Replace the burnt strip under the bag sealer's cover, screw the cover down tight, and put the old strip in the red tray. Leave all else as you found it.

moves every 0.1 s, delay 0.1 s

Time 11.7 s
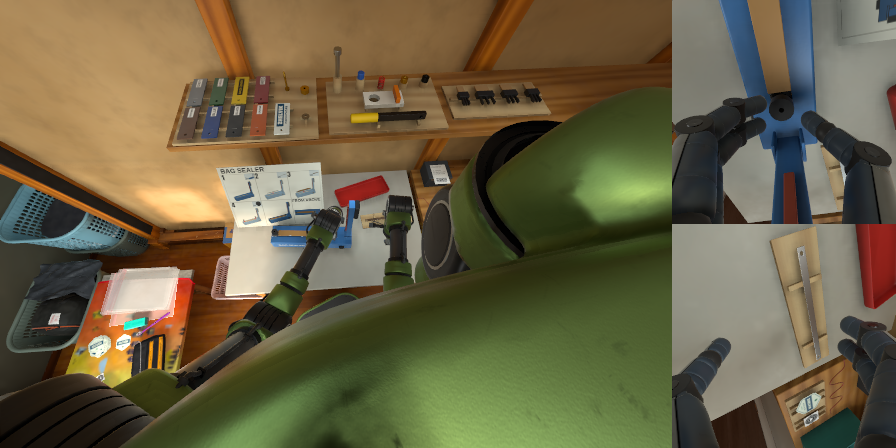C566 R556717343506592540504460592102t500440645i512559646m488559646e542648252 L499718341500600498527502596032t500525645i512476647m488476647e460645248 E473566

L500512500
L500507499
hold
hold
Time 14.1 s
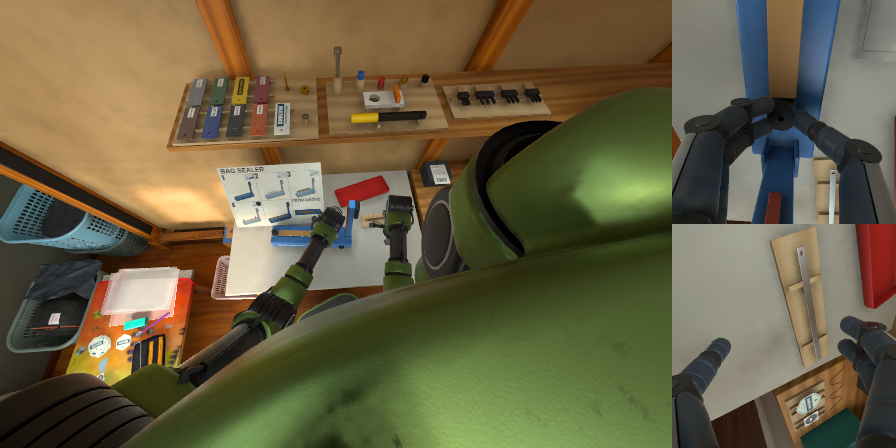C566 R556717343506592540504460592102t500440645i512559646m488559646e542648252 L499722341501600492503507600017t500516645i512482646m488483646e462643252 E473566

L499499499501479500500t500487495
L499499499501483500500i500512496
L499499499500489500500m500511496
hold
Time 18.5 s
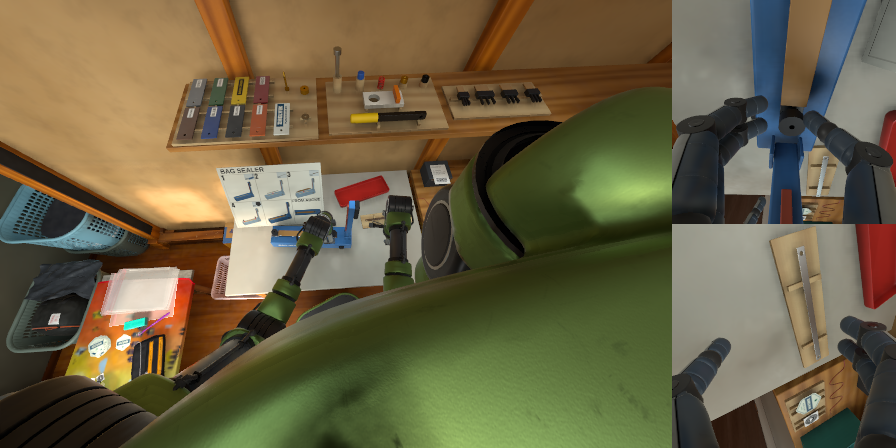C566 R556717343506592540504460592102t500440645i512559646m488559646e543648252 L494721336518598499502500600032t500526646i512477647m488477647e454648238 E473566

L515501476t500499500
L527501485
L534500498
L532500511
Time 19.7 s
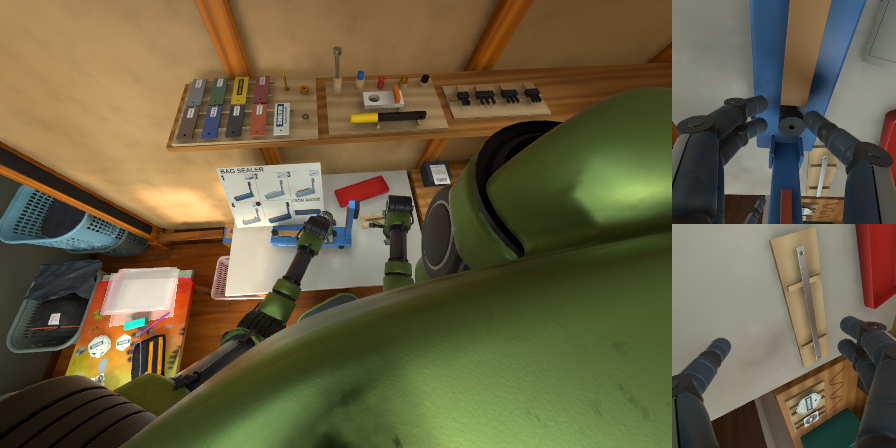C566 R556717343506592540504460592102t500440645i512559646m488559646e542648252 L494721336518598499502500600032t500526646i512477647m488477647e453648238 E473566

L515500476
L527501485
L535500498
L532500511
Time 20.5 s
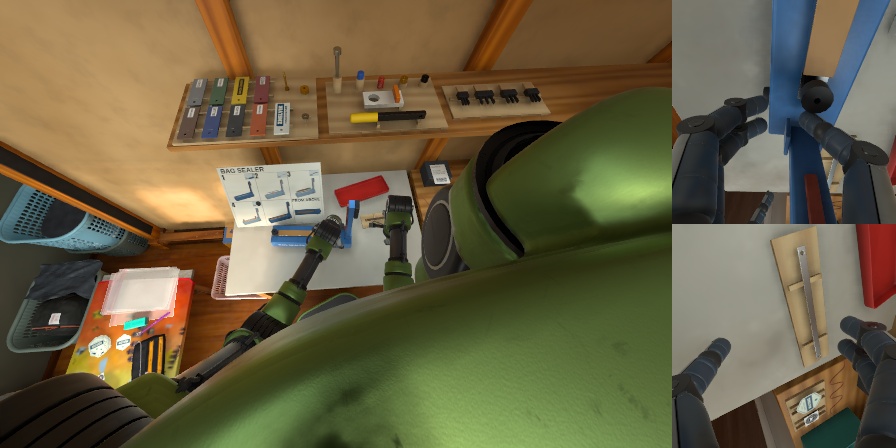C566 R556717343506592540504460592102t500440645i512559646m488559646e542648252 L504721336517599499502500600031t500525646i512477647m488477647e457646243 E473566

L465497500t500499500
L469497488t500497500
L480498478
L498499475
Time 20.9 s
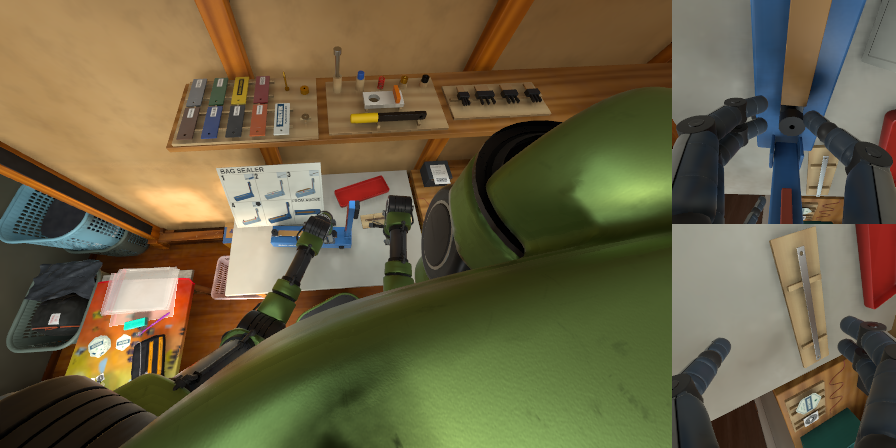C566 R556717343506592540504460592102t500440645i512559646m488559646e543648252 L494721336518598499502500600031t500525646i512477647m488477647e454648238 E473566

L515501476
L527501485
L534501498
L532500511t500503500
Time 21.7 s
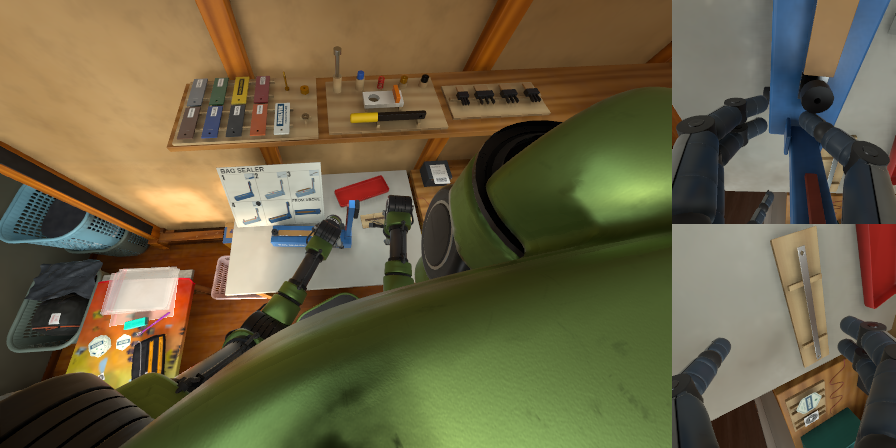C566 R556717343506592540504460592102t500440645i512559646m488559646e542648252 L504721336517599499502500600031t500525645i512477647m488477647e457646243 E473566

L465497501
L469497488t500497500
L480498478
L498499475
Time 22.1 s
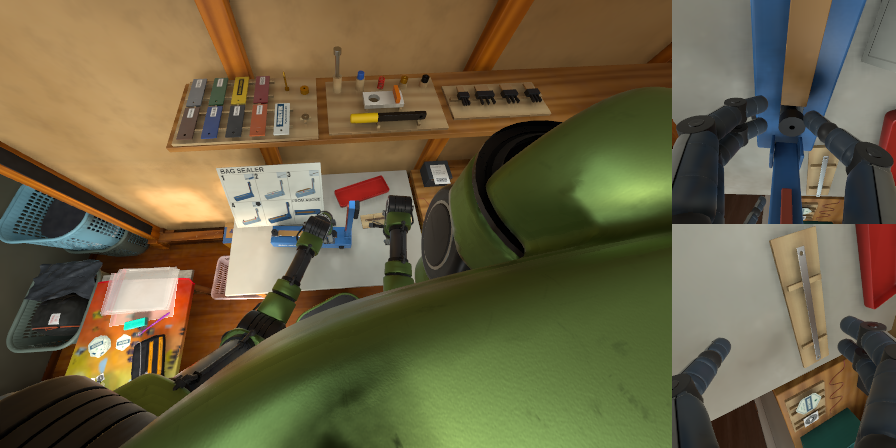C566 R556717343506592540504460592102t500440645i512559646m488559646e543648252 L494721335518598499502500600031t500525646i512477647m488477647e454648238 E473566

L515500477
L527501485
L534501498
L532500511
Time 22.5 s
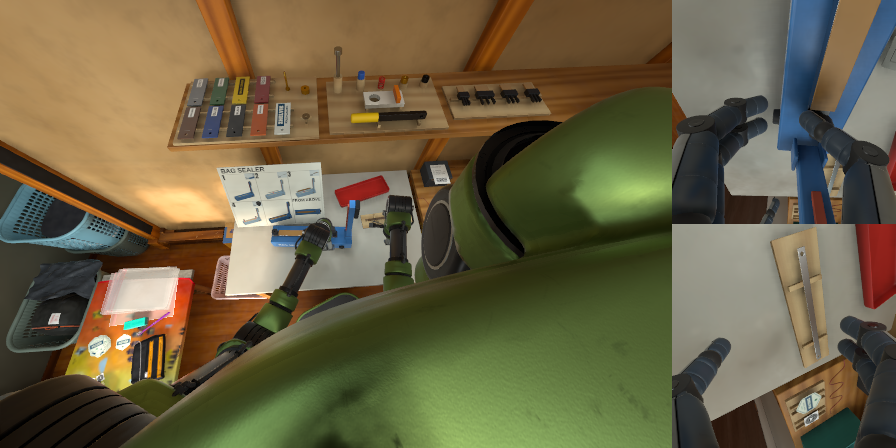C566 R556717343506592540504460592102t500440645i512559646m488559646e543648253 L498721330517599500502500600027t500521645i512477647m488477647e454648236 E473566

L522499522t500505501
L505500527500500505500t500507501
L488501528500500514500t500506501
L481500522500500518500t500501500
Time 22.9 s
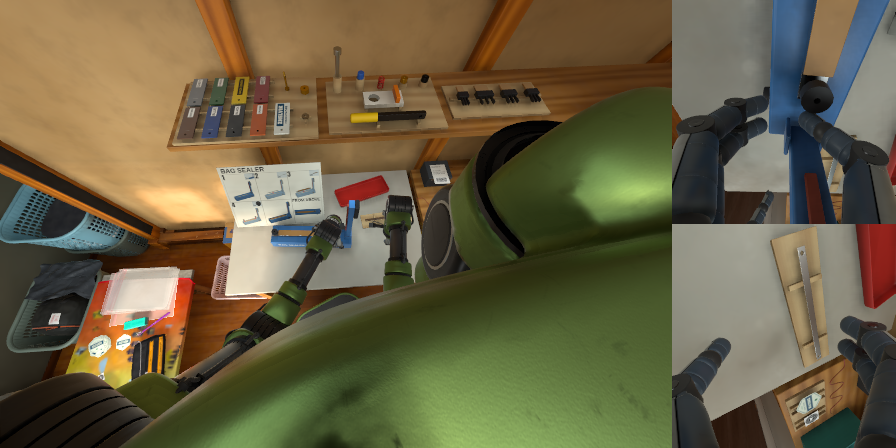C566 R556717343506592540504460592102t500440645i512559646m488559646e542648252 L504721336514599499502500600031t500525645i512477647m488477647e458646245 E473566

L486499513
L493498505501500507500
Lt500499500
hold
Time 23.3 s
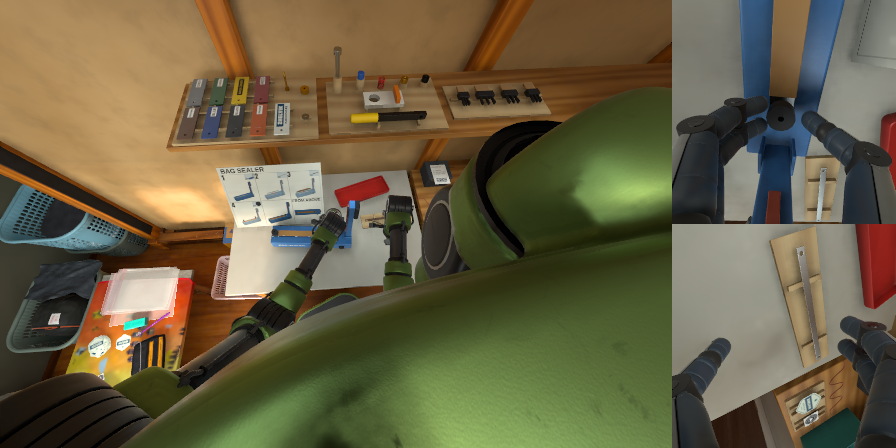C566 R556717343506592540504460592102t500440645i512559646m488559646e542648252 L499721341500600500502500600031t500525645i512477647m488477647e461644248 E473566

hold
L486499490500501490500
L475499481500501482500
L476498473500500482500
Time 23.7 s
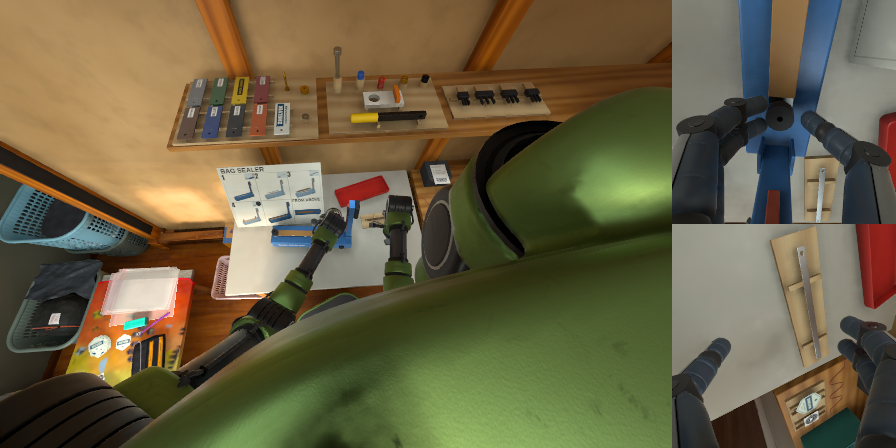C566 R556717343506592540504460592102t500440645i512559646m488559646e542648252 L496721338508600499503500600031t500525645i512477647m488477647e456646244 E473566

L487497471
L506499473
L522501479
L532501492
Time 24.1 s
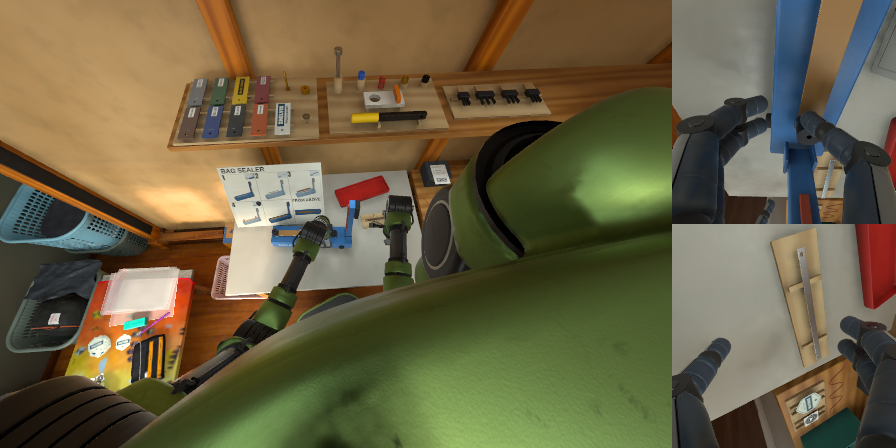C566 R556717343506592540504460592102t500440645i512559646m488559646e543648252 L495721331518598500503500600030t500524645i512477647m488477647e453649235 E473566

L535500505
L527499517
L513499524t500506502
L494500523t500506502
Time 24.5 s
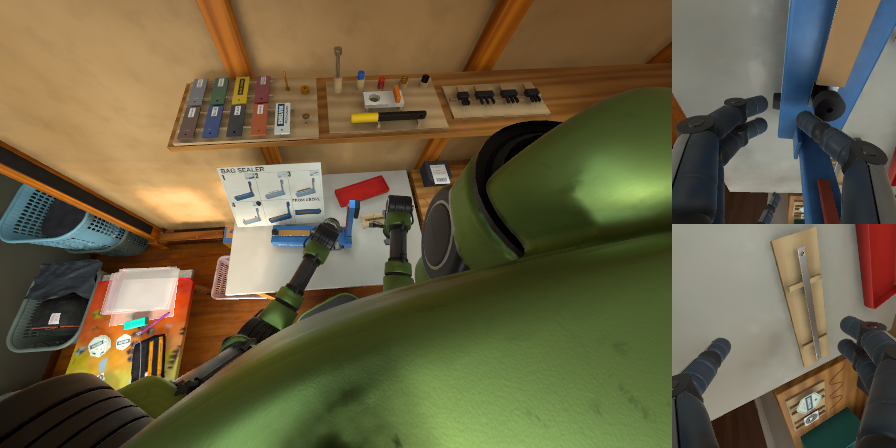C566 R556717343506592540504460592102t500440645i512559646m488559646e542648253 L504721333517598500502500600028t500522645i512477647m488477647e457647241 E473566

L478500518t500502500
L468498506
L465497495t500498499
L473498483
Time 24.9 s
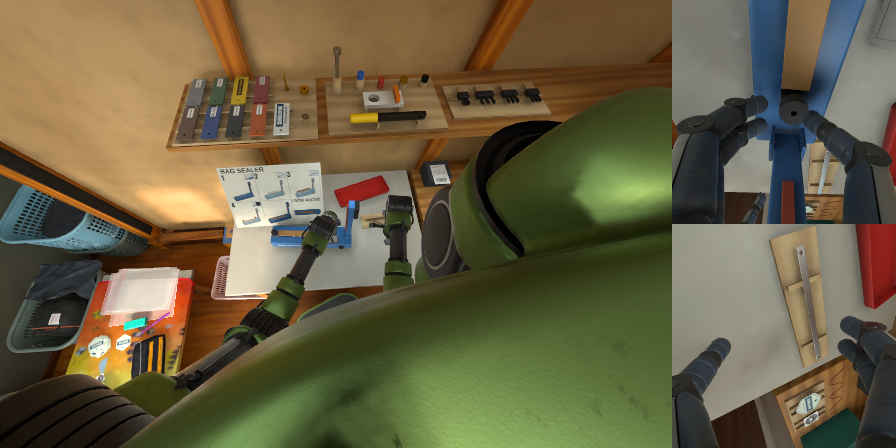C566 R556717343506592540504460592102t500440645i512559646m488559646e542648251 L498721338518598499503500600034t500528646i512477647m488477647e455647241 E473566

L487499475t500496499
L507500475
L522501479
L531501491
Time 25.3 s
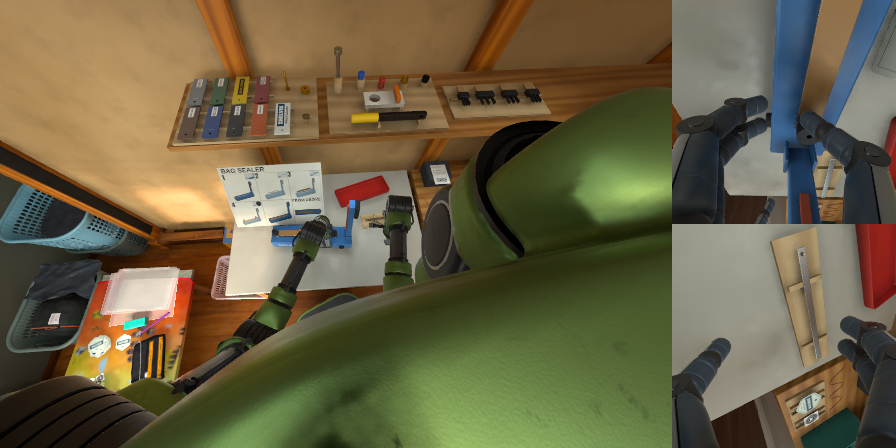C566 R556717343506592540504460592102t500440645i512559646m488559646e543648252 L495721331517598500503500600030t500524645i512477647m488477647e453649235 E473566

L535500504t500502501
L527500516
L514499524t500506502
L494500524t500507502
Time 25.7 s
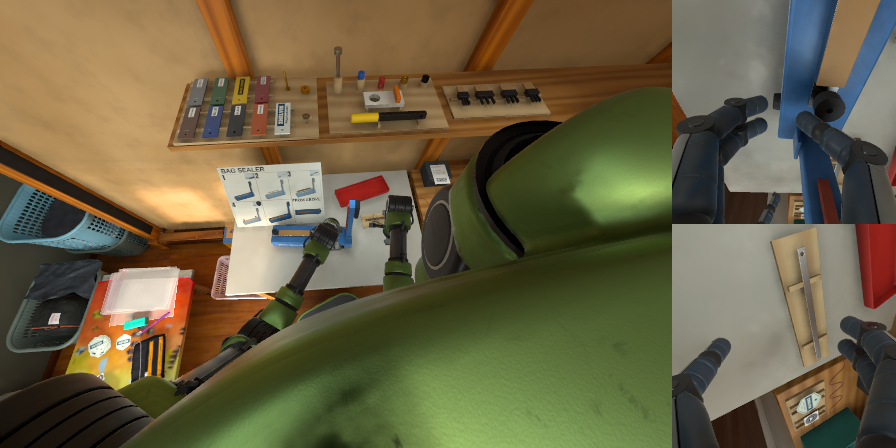C566 R556717344506592540504460592102t500440645i512559646m488559646e542648253 L504721332517598500502500600027t500521645i512477647m488477647e457647241 E473566

L478499518t500503501
L468498506t500499500
L466498495
L474498483
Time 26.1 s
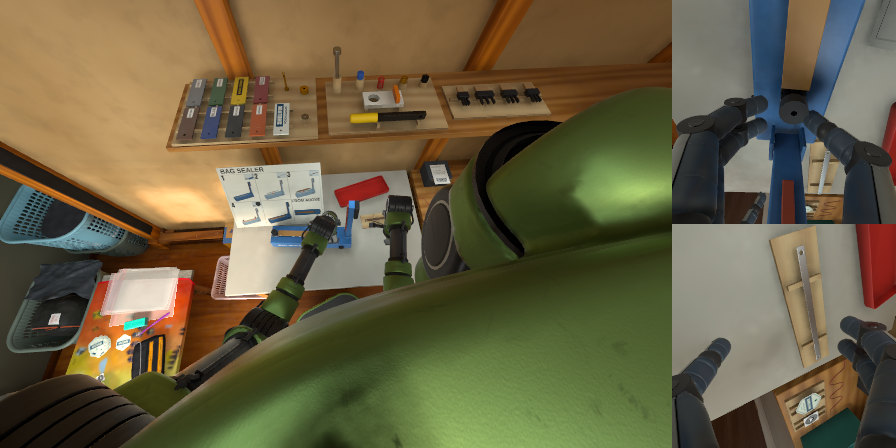C566 R556717343506592540504460592102t500440645i512559646m488559646e542648251 L498721337518598499503500600033t500527646i512477647m488477647e455647241 E473566

L487499475t500496499
L506500474t500498499
L521501479
L531501491t500501500
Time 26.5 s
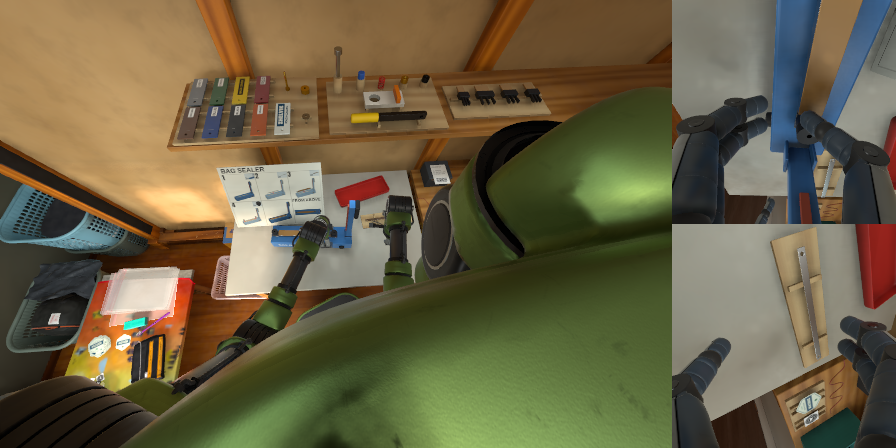C566 R556717343506592540504460592102t500440645i512559646m488559646e543648252 L495721331518598500503500600029t500523645i512477647m488477647e453649235 E473566

L535500504
L527500517
L514499525t500506502
L494500524t500506502
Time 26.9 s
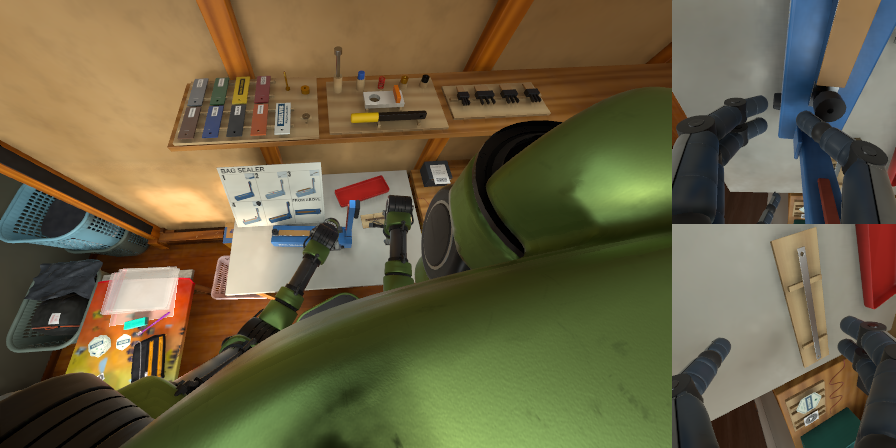C566 R556717344506592540504460592102t500440645i512559646m488559646e542648253 L504721332517598500502500600027t500521645i512477647m488477647e457647241 E473566

L478499518t500503501
L468498506t500500499
L466497495
L474498483t500497499
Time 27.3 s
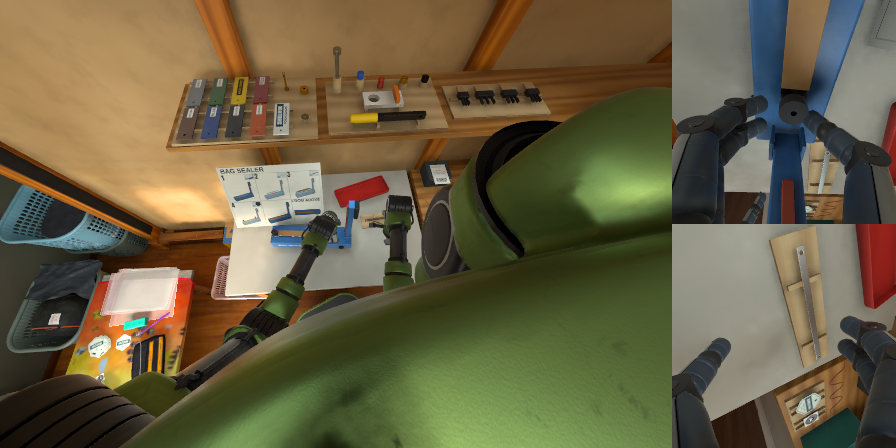C566 R556717343506592540504460592102t500440645i512559646m488559646e542648251 L498721337518598499503500600034t500528646i512477647m488477647e455647241 E473566

L487499475t500496500
L506500474t500498500
L521501479
L531501492
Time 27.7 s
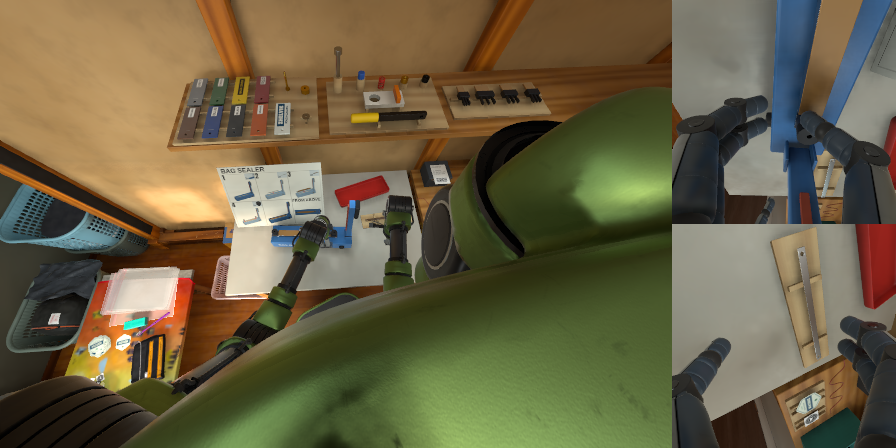C566 R556717343506592540504460592102t500440645i512559646m488559646e543648252 L495721331518598500503500600030t500524645i512477647m488477647e453649235 E473566

L534500504t500501500
L527499517t500504501
L514499524t500506502
L495500523t500505502
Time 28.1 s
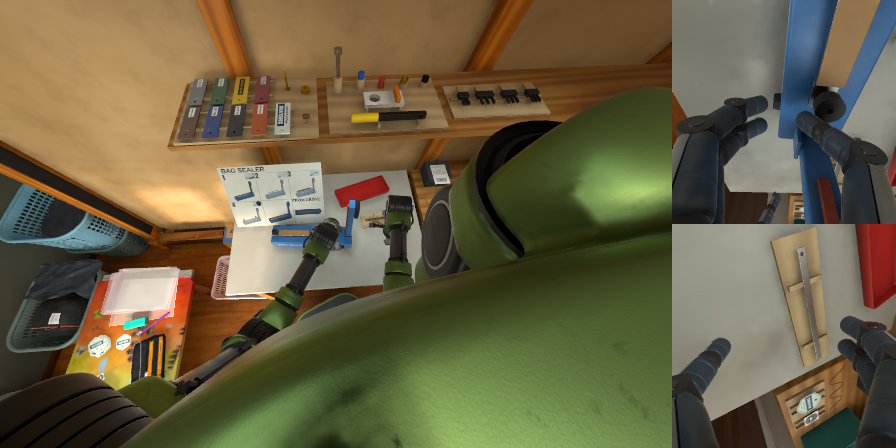C566 R556717343506592540504460592102t500440645i512559646m488559646e542648253 L504721333517598500502500600028t500522645i512477647m488477647e457647241 E473566

L478500517t500502501
L468498506t500500499
L466497495t500499499
L474498483t500497499
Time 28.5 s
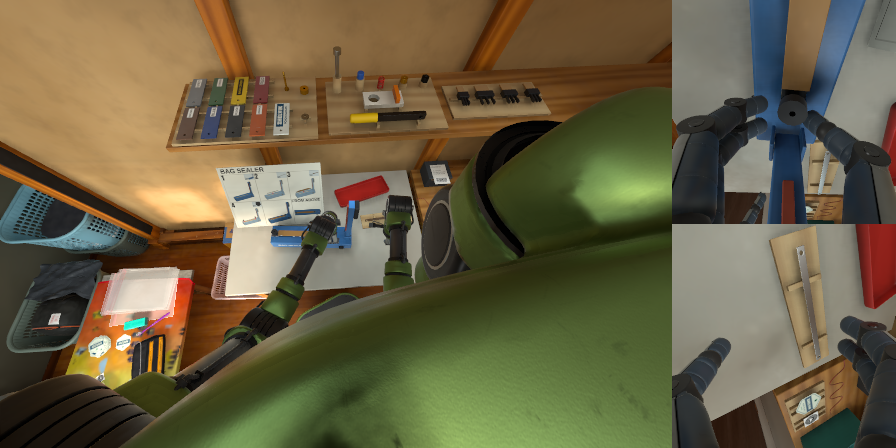C566 R556717343506592540504460592102t500440645i512559646m488559646e542648251 L498721337518598499503500600033t500527646i512477647m488477647e455647241 E473566

L488499476
L507500475
L522501479
L531501492
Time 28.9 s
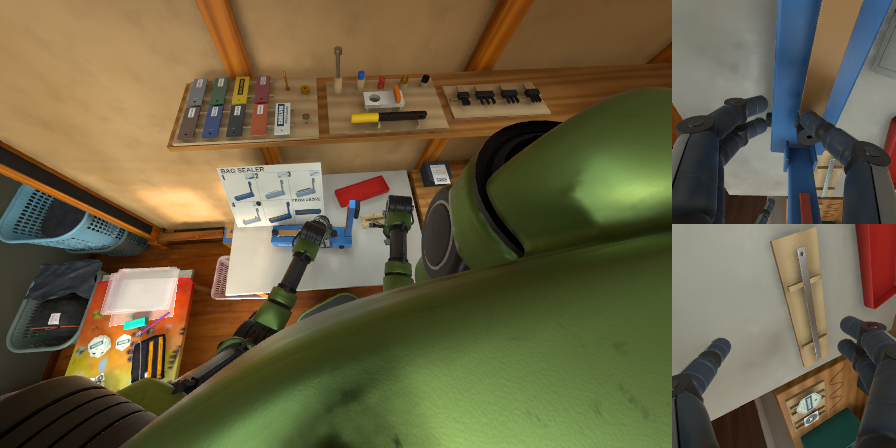C566 R556717343506592540504460592102t500440645i512559646m488559646e543648252 L495720331518598500503500600030t500524645i512477647m488477647e453649235 E473566

L533501504
L525500516t500502501
L513499524500500502500t500504501
L496500527500500510500
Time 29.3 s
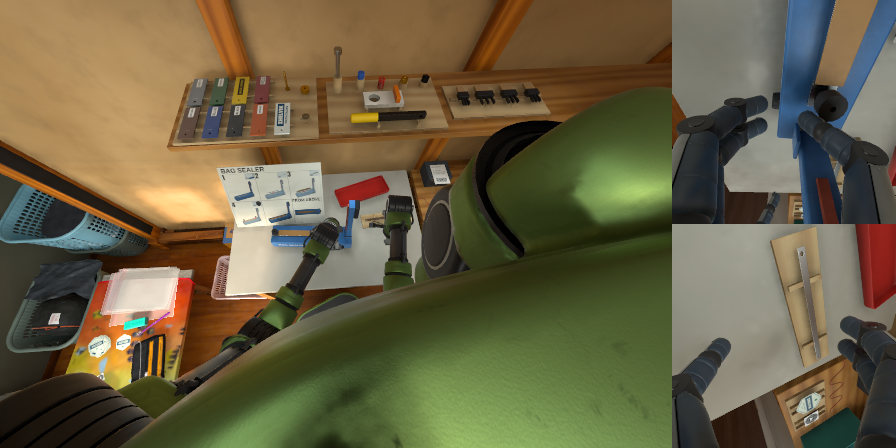C566 R556717343506592540504460592102t500440645i512559646m488559646e542648252 L504721333517598500502500600029t500523645i512477647m488477647e457647241 E473566

L483500525501500517500t500501500
L483500517501500516500
L489499508t500499500
hold
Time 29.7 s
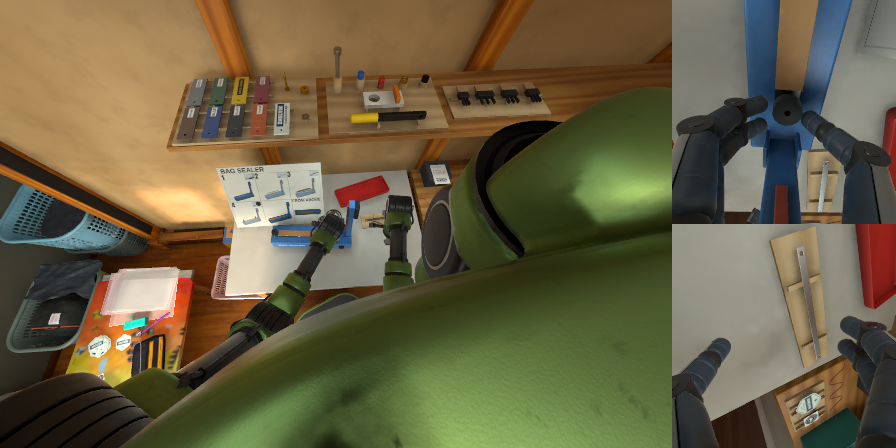C566 R556717343506592540504460592102t500440645i512559646m488559646e542648252 L500721340502600500503500600031t500525646i512477647m488477647e461645248 E473566

hold
hold
hold
Lt500495500i500505500m500505500
hold
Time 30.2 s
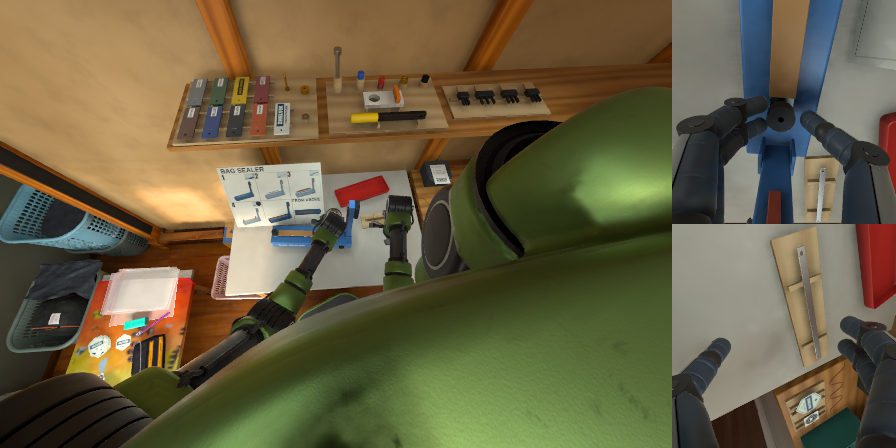C566 R556717343506592540504460592102t500440645i512559646m488559646e542648252 L499721341500600500502500600030t500524646i512477647m488477647e461644248 E473566

Lt500495500i500505500m500505500
Lt500495500i500505500m500505500
Lt500495500i500501500m500501500
Lt500499499i500502499m500502499
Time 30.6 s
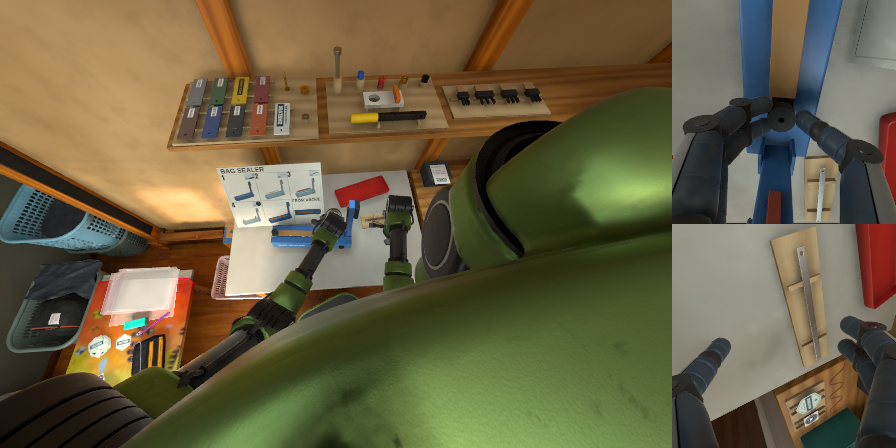C566 R556717343506592540504460592102t500440645i512559646m488559646e542648252 L499721341500600500502500600020t500518646i512481647m488482647e461644248 E473566

Lt500496498i500504498m500504498
Lt500493496i500508497m500508497
Lt500490496i500508497m500508497
Lt500491497
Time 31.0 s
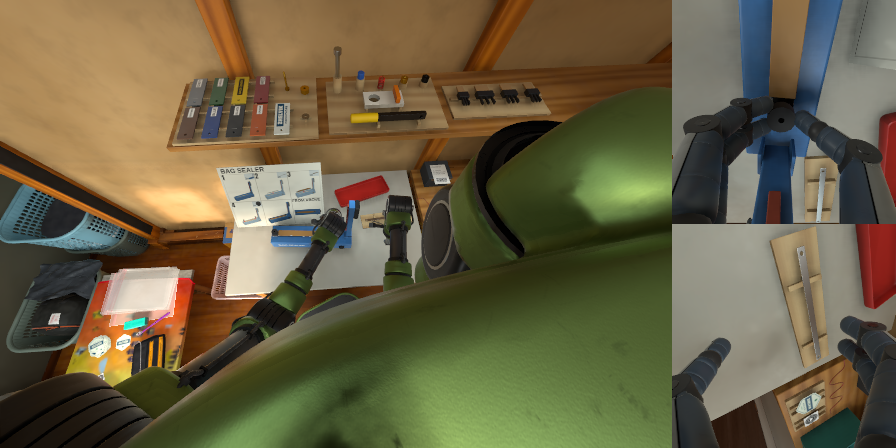C566 R556717343506592540504460592102t500440645i512559646m488559646e542648252 L499721341500600500502500600018t500517645i512482646m488482646e461644248 E473566

Lm500508498
hold
L500498499500496500500
L500497499500489500500
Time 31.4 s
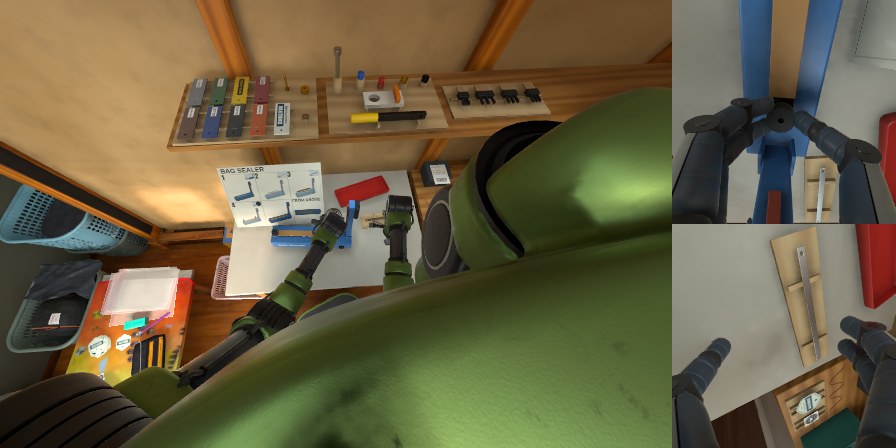C566 R556717343506592540504460592102t500440645i512559646m488559646e542648252 L499721341500600500500500600017t500516645i512482646m488483647e461644248 E473566

L500493499500486500500
L499488499
L499483493
L499480482500500500500
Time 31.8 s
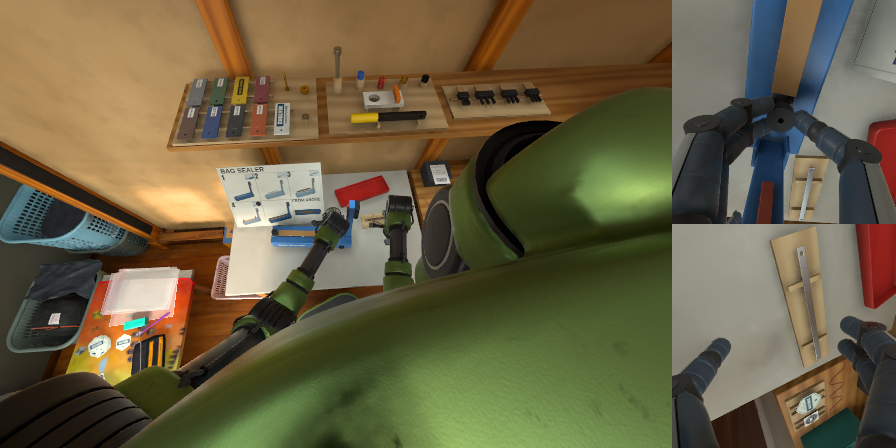C566 R556717343506592540504460592102t500440645i512559646m488559646e542648252 L499718340500600500489500599017t500516645i512482646m488483647e461644248 E473566

L499483464500504500500
L498491445500507500500
L497501433500509500500
L497510428499509500500
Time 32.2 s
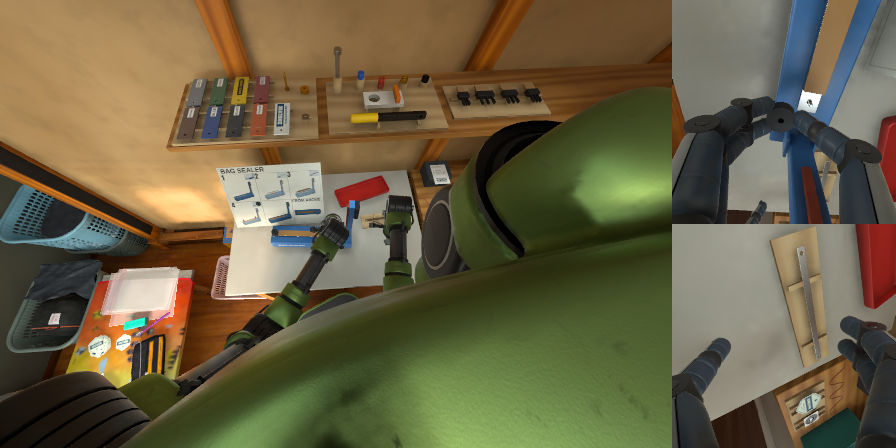C566 R556717343506592540504460592102t500440645i512559646m488559646e542648252 L499714325500600501496499600017t500516645i512482646m488483647e455648234 E473566

L497522440499508500500
L498537461
L499549480
L500554492
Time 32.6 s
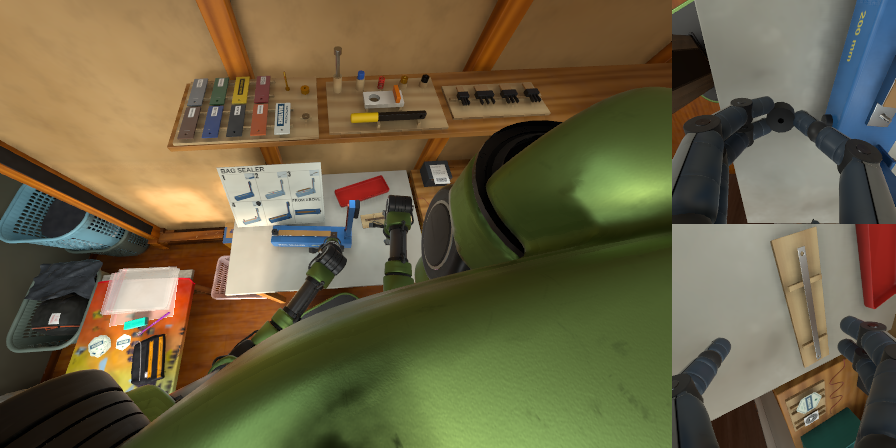C566 R556717344506592540504460592102t500440645i512559646m488559646e543648253 L498725311500600500502500600017t500516645i512482646m488483647e449650225 E473566

L500547497
L500534499
L499519499
L500509498
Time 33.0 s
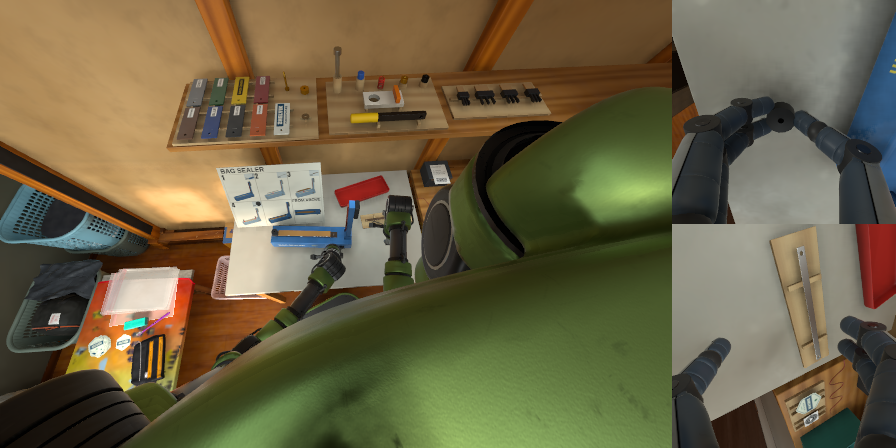C566 R556717343506592540504460592102t500440645i512559646m488559646e542648252 L498738310500600499503501600017t500516645i512482646m488483647e451649227 E473566

hold
L500500499
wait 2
Lt500493498i500507498m500509497
hold
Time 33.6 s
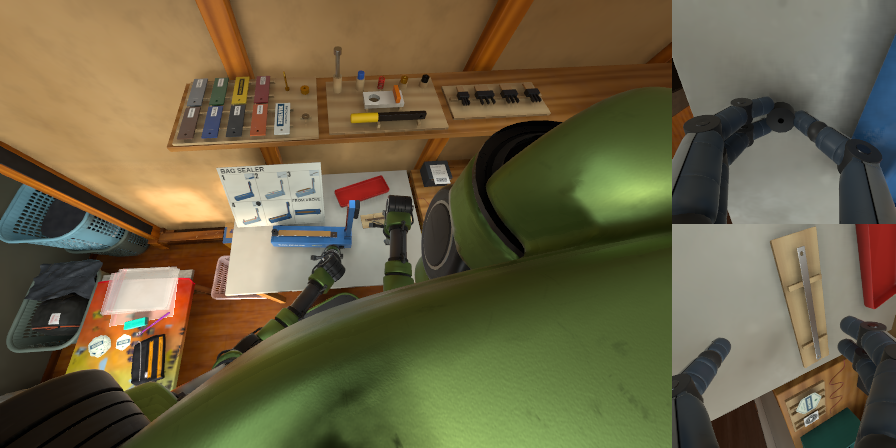C566 R556717343506592540504460592102t500440645i512559646m488559646e542648252 L498739310500600500503500600017t500517645i512482646m488483647e451649227 E473566

L500500500
hold
hold
hold
R496486506503506504500 Lt500494498i500505499m500506498
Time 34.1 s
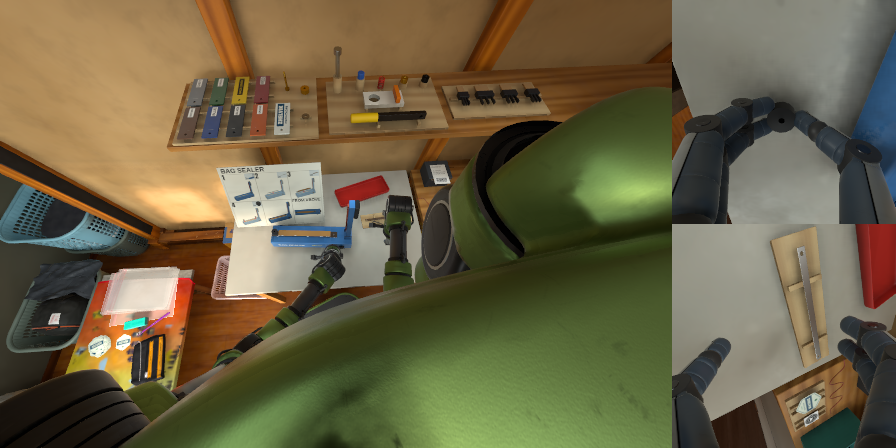C566 R556717343506592540504460592102t500440645i512559646m488559646e542648252 L498739310500600500503500600017t500517645i512483646m488483646e452649228 E473566

R491471514506514509500 Lt500498499i500502499m500502499
R486457523509522515500 Lt500501500i500499500m500499500
R482451530511526519500 L500499499t500502500i500498500m500498500
R476449536512524521500 L500495499t500503500i500497500m500497500
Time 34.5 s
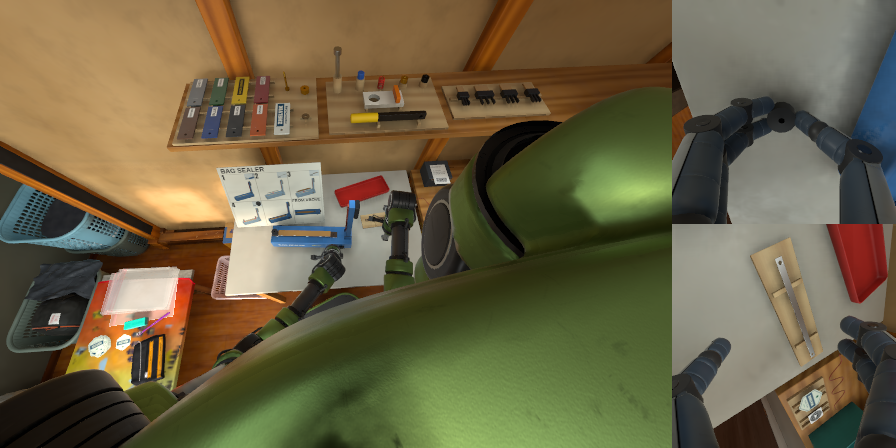C566 R553707349503589545524455586102t500440645i512559646m488559646e542648254 L498739310500600500503500600019t500518645i512482646m488482647e452649228 E473566

R471452541513517521500 L500489499t500504500i500496500m500496500
R464460546514504516500 L500480499t500505500i500495500m500495500
R458470548515491509500 L498474499501500500500i500497500
R454481547517480501500 L489470503506501499500t500503500i500498500
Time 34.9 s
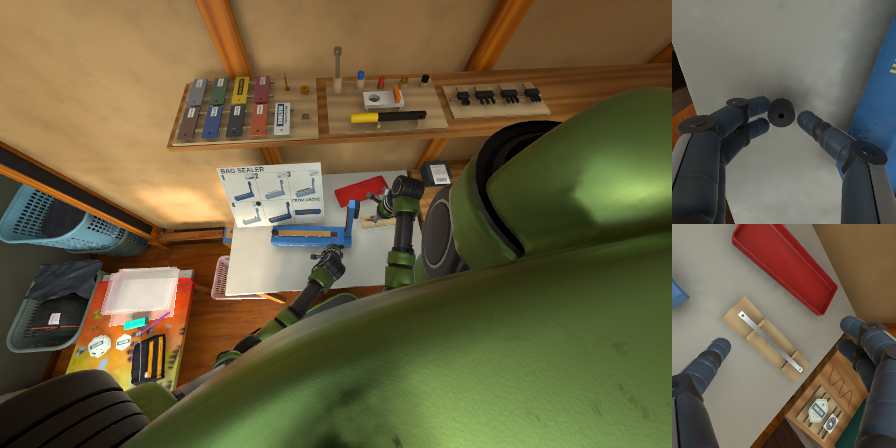C566 R543692363494581558547451574102t500440645i512559646m488559646e544649260 L498735310500600500503500600028t500523645i512477646m488478647e450650226 E473566

R452490544517473494500 L476469508512501498500
R446497539516472488500 L460469516519502496500
R439501533513474483500 L447469522524502494500
R431504520506482481500 L439471527524500495500
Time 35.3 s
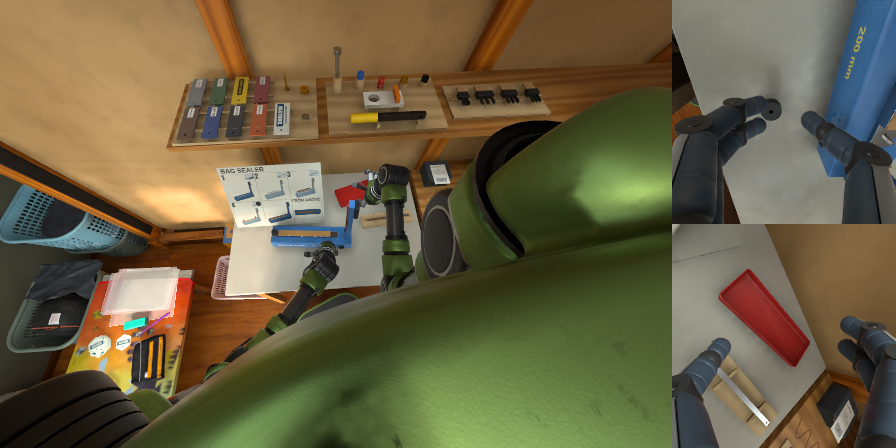C566 R526689379481571568522435573102t500440645i512559646m488559646e545650269 L490725314504599514504486599032t500525645i512476646m488476647e443650215 E473566

R427505506500491482500 L436474531521497496500
R427505490496502488500 L436478537514493498500
R429505477494511497500 L437481541505490500500
R435506465492516504500 L436484542495487501500
